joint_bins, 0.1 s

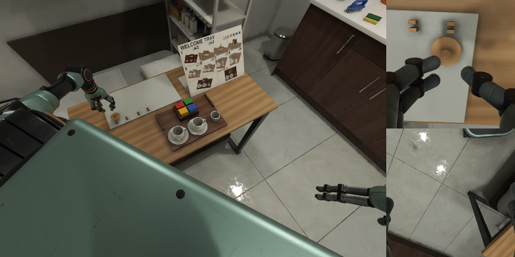R joints -8 91 142 84 -84 -37, 308 -323 343, 0 0 -100, 0 100 0, 126, tips 0 -75 146, 12 74 147, -12 74 147. L joints -7 61 64 66 -71 -58, 337 667 104, 1 0 -100, -82 57 -1, 22, tips 0 20 145, 12 -19 147, -12 -19 146. Torso joints 859. Base. Camera 100 36 803, 43 21 -88, 46 -89 1

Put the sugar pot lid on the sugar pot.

129 126 130 127 125 130 255 128 128 128 128 128 128 128 128 128 127 129 127 130 129 127 46 128 128 128 128 128 128 128 128 128 128 129 128 128
